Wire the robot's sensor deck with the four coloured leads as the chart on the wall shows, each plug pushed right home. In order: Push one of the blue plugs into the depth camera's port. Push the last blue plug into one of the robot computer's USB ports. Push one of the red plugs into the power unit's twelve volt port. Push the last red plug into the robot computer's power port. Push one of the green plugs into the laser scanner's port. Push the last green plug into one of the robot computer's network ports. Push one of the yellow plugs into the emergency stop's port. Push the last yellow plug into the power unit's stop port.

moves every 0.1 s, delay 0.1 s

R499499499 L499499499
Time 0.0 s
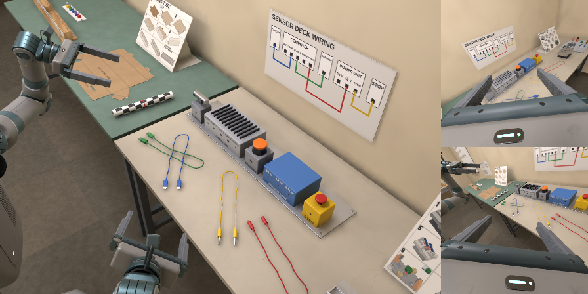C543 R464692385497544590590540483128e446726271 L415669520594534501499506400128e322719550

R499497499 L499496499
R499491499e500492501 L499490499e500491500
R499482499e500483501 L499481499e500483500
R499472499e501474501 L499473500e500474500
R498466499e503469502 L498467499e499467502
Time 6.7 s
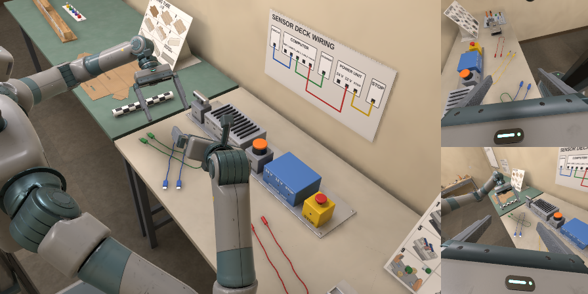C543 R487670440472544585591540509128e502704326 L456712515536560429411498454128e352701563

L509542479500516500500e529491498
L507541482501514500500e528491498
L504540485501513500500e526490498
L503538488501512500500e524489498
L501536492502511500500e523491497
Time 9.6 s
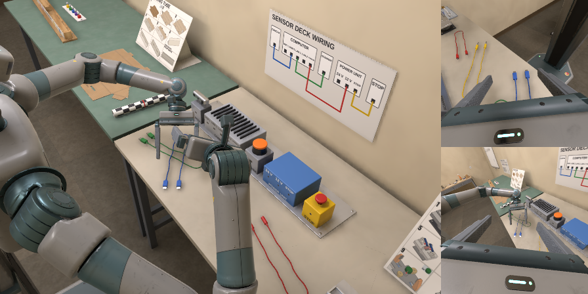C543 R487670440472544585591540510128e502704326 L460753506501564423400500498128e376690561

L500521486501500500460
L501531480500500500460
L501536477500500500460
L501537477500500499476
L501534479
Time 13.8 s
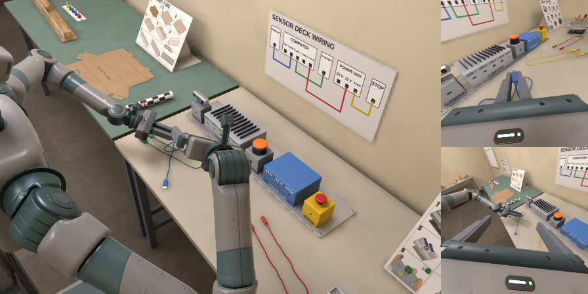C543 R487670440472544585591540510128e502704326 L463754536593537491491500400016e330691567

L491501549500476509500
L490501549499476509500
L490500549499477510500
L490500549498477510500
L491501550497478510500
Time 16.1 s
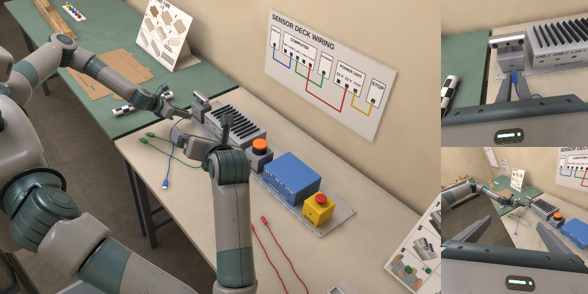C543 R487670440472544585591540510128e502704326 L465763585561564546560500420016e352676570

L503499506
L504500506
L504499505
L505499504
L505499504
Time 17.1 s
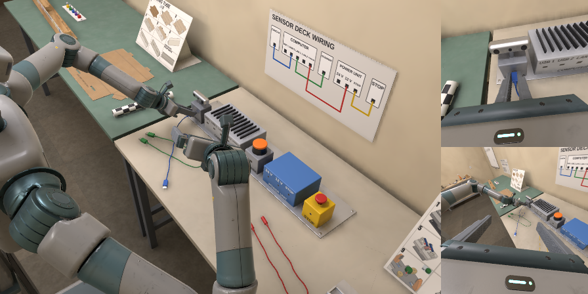C543 R487670440472544585591540510128e502704326 L469763589561565546560500420016e356676569

L508499506
L509500507
L508500507
L509500508
L511500509
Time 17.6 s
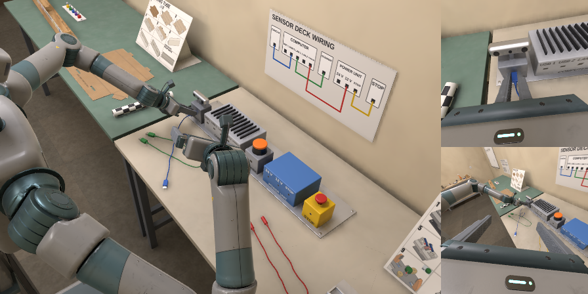C543 R487670440472544585591540510128e502704327 L470763590561565545560500420016e357676569

L500500501500500500500
L500500501501500499500
hold
hold
hold
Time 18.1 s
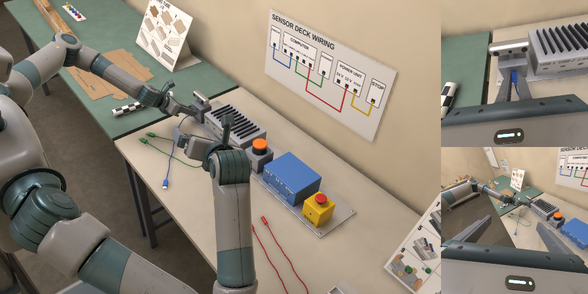C543 R487670440472544585591540510128e502704327 L470763590561565546560500420016e357676569

hold
L501500500501500499500
L500500499
hold
hold
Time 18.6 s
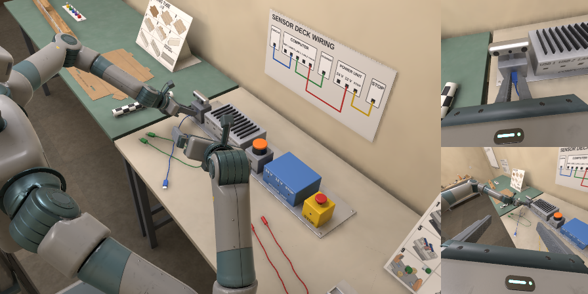C543 R487670440472544585591540509128e502704326 L470763590561564546560501420016e357676569

hold
L499499499
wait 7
L499499499500500500520
hold
hold
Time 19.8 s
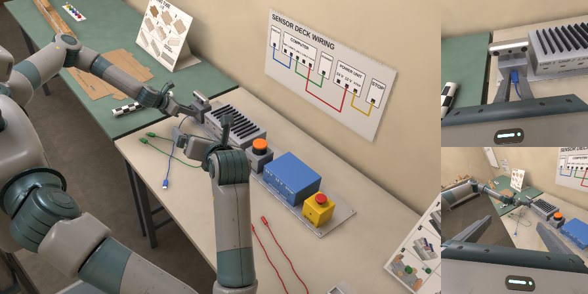C543 R487670440472544585591540510128e502704326 L470763589561564546560501420035e356676569

hold
L498496499
L492487495
L487479491500501500500
L487477489501506498500
L491481488502512496500
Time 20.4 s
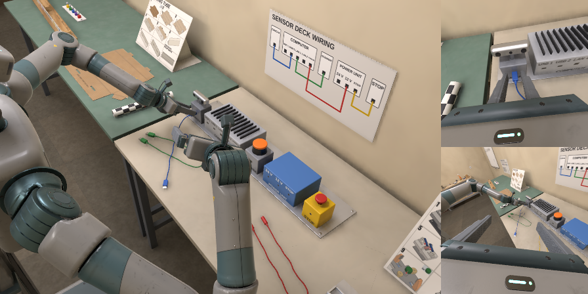C543 R487670440472544585591540510128e502704326 L468759588561564546559501420036e354675570

L495486490503518495500
L498489491503521494500
L498490490503522493500
L497490489502523493504
L496489486502523493500
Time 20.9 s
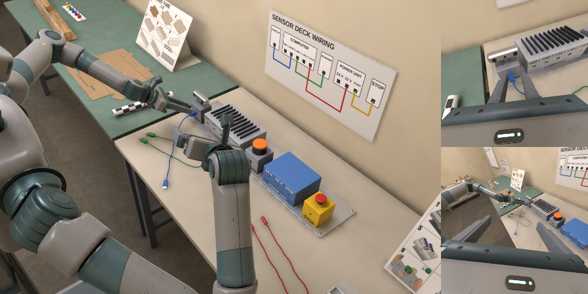C543 R487670440472544585591540510128e502704326 L466754584576558530537500407036e343673571

L495488484502523493497
L494489482501523494500
L493489479501523494500
L493490477500523495500
L493492474500523495500
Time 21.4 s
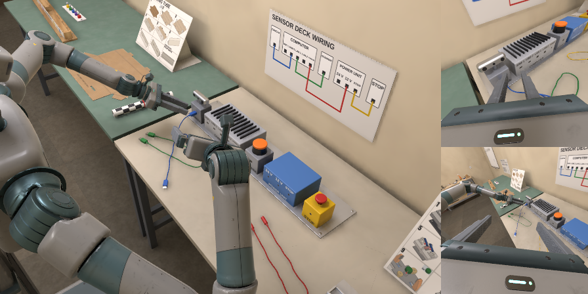C543 R487670440472544585591540510128e502704326 L464750577587550504505500400037e333674570

L493493472499524496500
L493496470499524496506
L493496469499524497500
L493498466499524498497
L492498465500524499500
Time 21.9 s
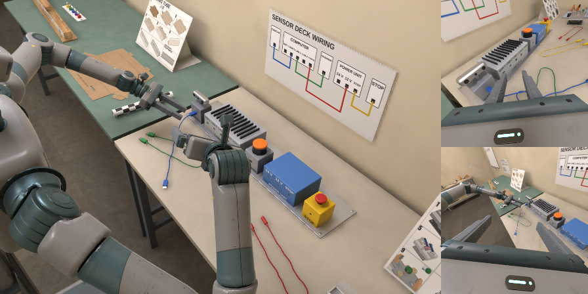C543 R487670440472544585591540510128e502704326 L462748565585545474471500404043e331676570

L492499464500524499500
L491500463500523500500
L491501462500523501500
L492502461501524502500e528496501
L491502461502524502503e531495501
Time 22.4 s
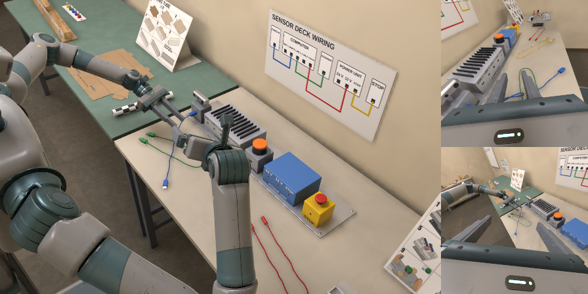C543 R487670440472544585591540509128e502704326 L459748550572545447441500419040e337676570

L492502460502524502500e533495500
L491503460503523502500
L490503459503523503500
L490504459504523503500
L489504458505524503500
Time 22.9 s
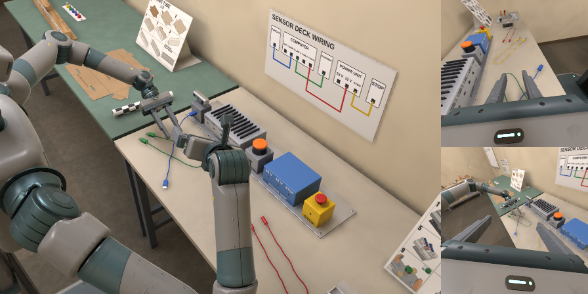C543 R487670440472544585591540509128e502704326 L455750533550549428418500443043e348674570

L489505458506524503505
L489505458506523503500e538491495
L489506457506523503497e541490493
L490508458507523502500
L490510458507523501500
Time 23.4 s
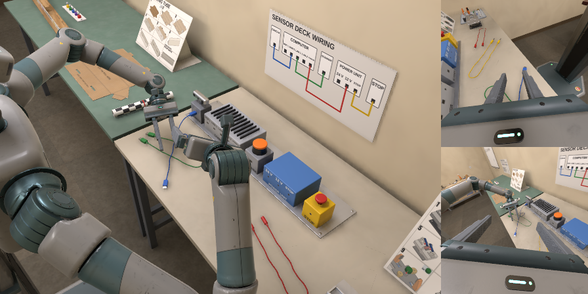C543 R487670440472544585591540509128e502704326 L451752516522557421404500474046e362671569

L490516461507522501500
L491520465507520501500
L493523473506515500500
L495522480504510500500
L497515489
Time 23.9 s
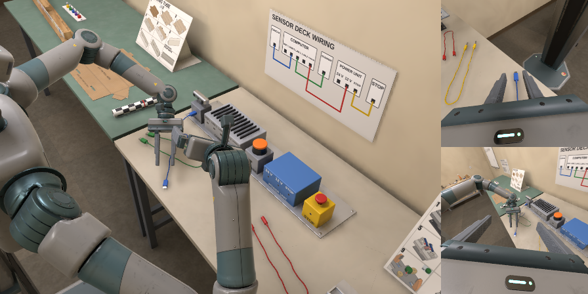C543 R487670440472544585591540510128e502704326 L449760501499564423400500501046e378670565

L498507495
hold
hold
L499501499500500500491
L499508495
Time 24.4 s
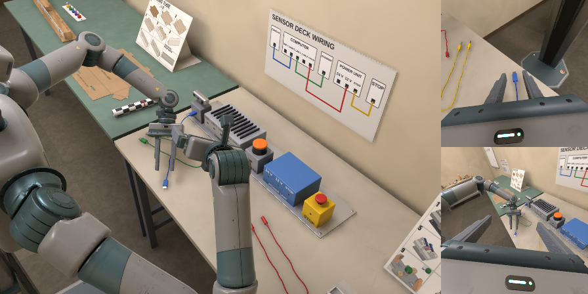C543 R487670440472544585591540510128e502704326 L448763500497565424400500504041e380672563

L500517490500500500496e509511495
L500523487e510513494
L500524488
L499521490
L499517491
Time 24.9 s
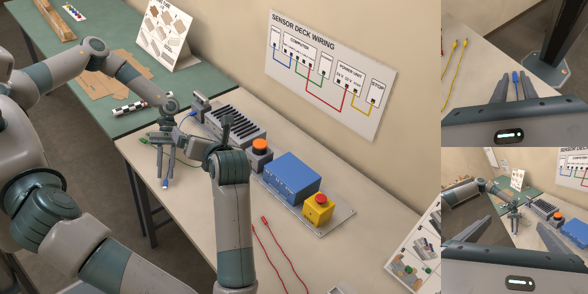C543 R487670440472544585591540510128e502704326 L448771496496565424400500504033e383676562

L498511494
hold
hold
L499499500500500499468
hold
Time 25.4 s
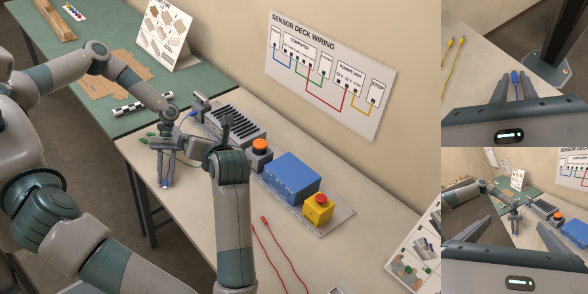C543 R487670440472544585591540510128e502704326 L448775494497565424400500504033e385679561

hold
hold
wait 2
L500488500500498500500
L500477500499495500500
L502470501497490500500
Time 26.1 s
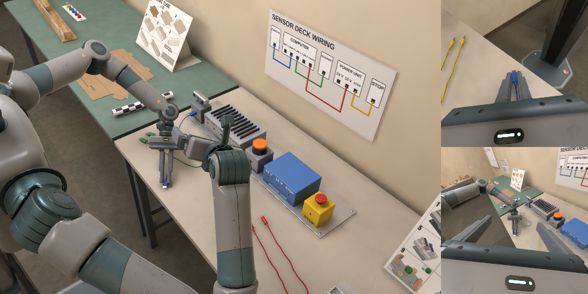C543 R487670440472544585591540510128e502704326 L448773494498565424400500503016e384679561

L504471502494484500500e475491511
L507474505493480499500
L509476508492478499500
L510479512492477498500
L511481515493477498500
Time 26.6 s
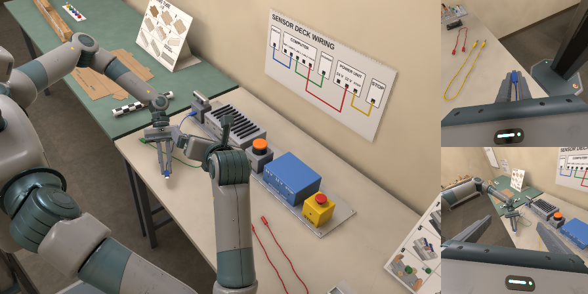C543 R487670440472544585591540510128e502704326 L452761496520558421403500476016e370674567

L513484518493476497500
L515486520494476497500
L515490521494476497500
L515492523495476497500
L515494524496476497500
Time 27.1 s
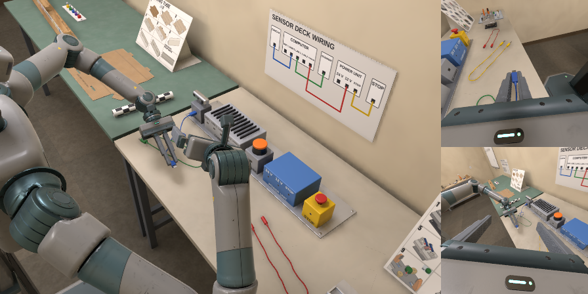C543 R487670440472544585591540510128e502704326 L457756503545551427415500448016e358677569

L514495525497476497500
L514496525497476497500
L514497526498476497500
L514497527499476498500
L514497527499476498500
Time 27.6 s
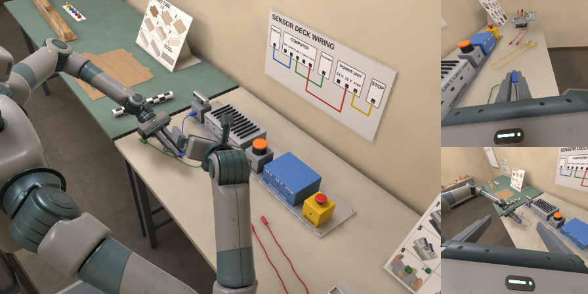C543 R487670440472544585591540510128e502704326 L463755514569546445438500422016e346681569

L513497528500475499500
L513498527500475500500
L512498527501475501500
L512498528501476502500e502502500
L511498528501476502500e506501500
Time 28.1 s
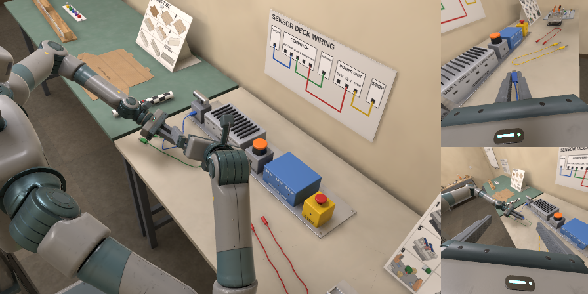C543 R487670440472544585591540510128e502704326 L469754526585546472469500405016e342683569

L511499527501476503500e512503499
L510499527500476504500e518500499
L510499527500476505500e522499499
L509500527500476505500e525498499
L509501526500476506500
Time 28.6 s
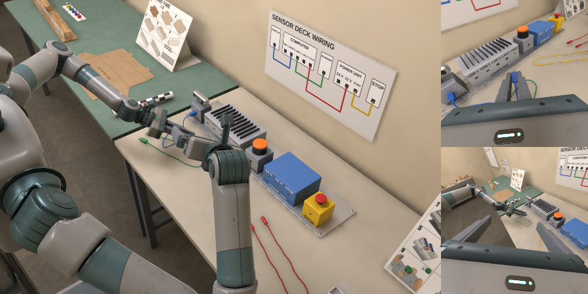C543 R487670440472544585591540510128e502704326 L474754538586550502502500400016e346683569

L509502525500476506500
L509503525499477507500
L509504524498477507500
L509505523498477507500
L509507521497476507500
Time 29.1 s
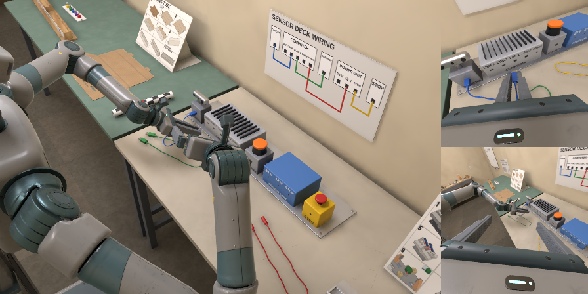C543 R487670440472544585591540509128e502704327 L478756548576558528535500406016e358683568

L510510519497478506500
L512513517497482505500
L514514516498488504500
L515513514499493502500
L514511512
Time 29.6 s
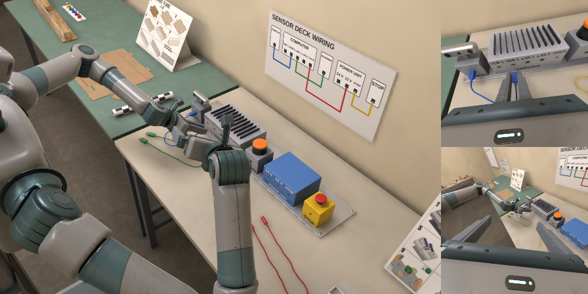C543 R487670440472544585591540509128e502704326 L484761557561565545559500419016e374685564

L509507507
L504503504
hold
hold
hold
hold
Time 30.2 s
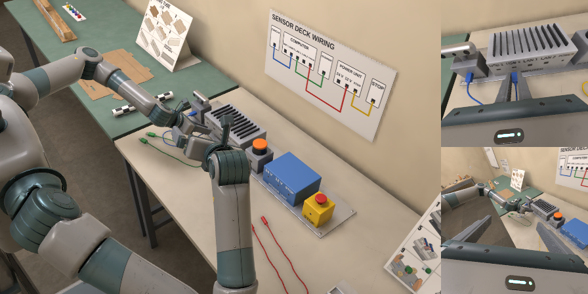C543 R487670440472544585591540510128e502704326 L487763559561565545560500420016e376686563

hold
L500499500
L502499501
L504499502
L505499503
L505499504
L505498504
L505498504
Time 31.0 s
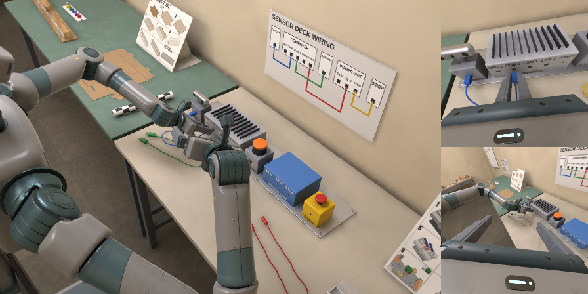C543 R487670440472544585591540510128e502704326 L489764559561565545560500420016e377686562

L505498504
L505499505
L506499505
L507499506
L508499507501500499500
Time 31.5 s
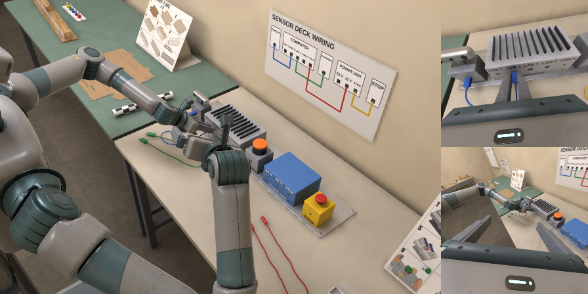C543 R487670440472544585591540510128e502704327 L490763561560566545560500420016e378686562

L509499507
L508499507
L510499508
L500500501500500500500
L500500501501500499500
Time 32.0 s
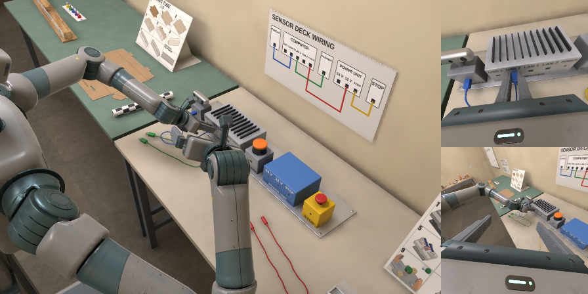C543 R487670440472544585591540510128e502704327 L491763561560566545560501420016e379685561

hold
hold
hold
hold
L500499500
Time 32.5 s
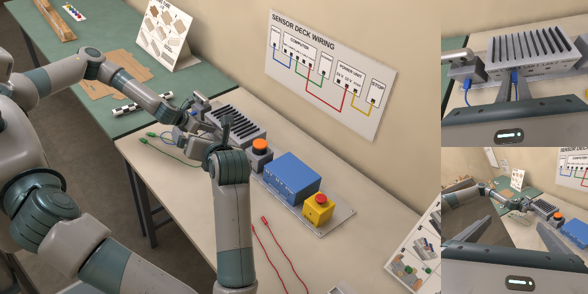C543 R487670440472544585591540510128e502704327 L491763561560565545560501420016e379686562

L499499499
hold
hold
hold
L499499499500500499520
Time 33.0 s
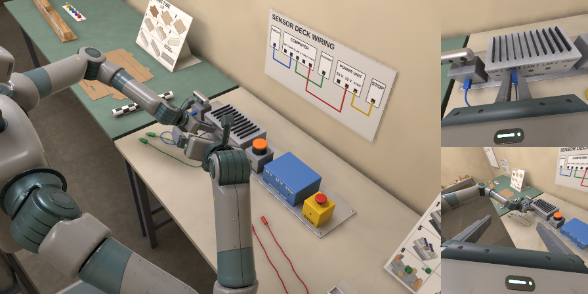C543 R487670440472544585591540510128e502704326 L491763561560565546560501420016e379686562

hold
hold
hold
L495493498
L489483494
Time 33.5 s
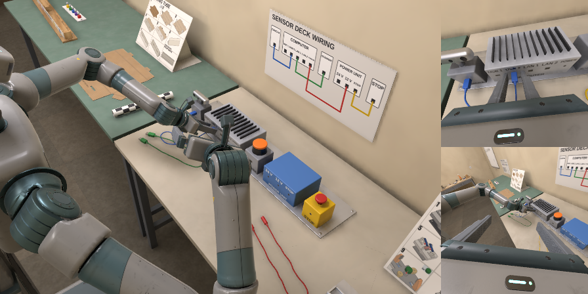C543 R487670440472544585591540510128e502704326 L491763561561565546560501420036e379686562

L477471490500500500503
L464462489
L451461491500500500503
L442464497
L436470502500500500503
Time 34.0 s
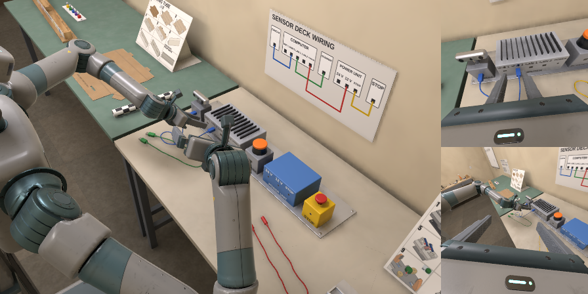C543 R487670440472544585591540510128e502704326 L479751557561565546560501420042e370680566

L433475506
L432478507
L432480508
L439482507
L450485506e448488499
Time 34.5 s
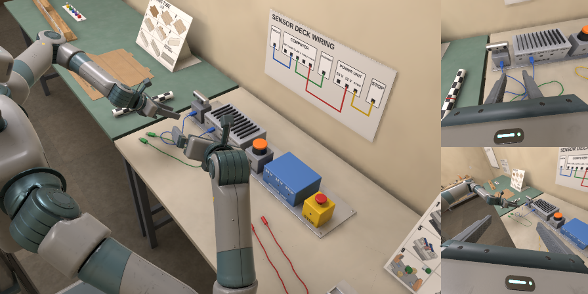C543 R487670440472544585591540510128e502704326 L452741560561565546560500420045e344674571

L466490503e465489499
L481494502e482493499
L493497500
hold
hold
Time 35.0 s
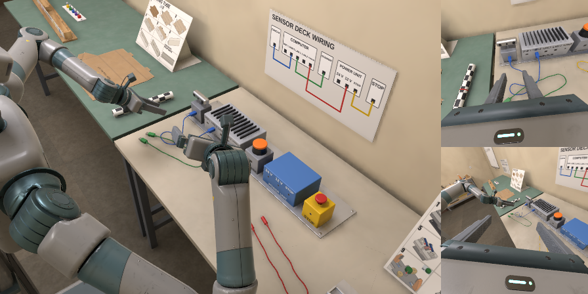C543 R487670440472544585591540510128e502704327 L441738561561565546560500420045e329670570

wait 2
R499500500
R499501501500499500500
R500503503500497500500e501498502
R500504506500495499500e503496504
R501507509500494499500e503494503
